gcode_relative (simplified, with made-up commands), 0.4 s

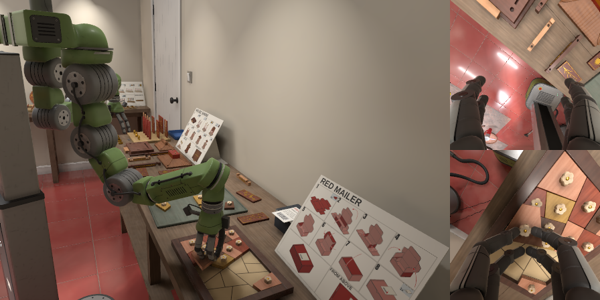R 248 -547 68, 0 1 -100, 92 38 1, 16, tips 18 -15 146, 18 17 147, -18 8 144, -18 -8 144. L 459 461 210, 0 0 -100, 34 -94 0, 126, tips 18 74 147, 18 -74 147, -18 -74 147, -18 74 147. Base. Camera -284 -1114 640, 68 67 -30, 71 -70 4

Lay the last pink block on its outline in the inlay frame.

T1 G91 G1 X-4.7 Y-16.2 Z-5.6 A0.0 B-0.2 C-3.3 S1.2
T2 G91 G1 X0.0 Y-0.5 Z0.2
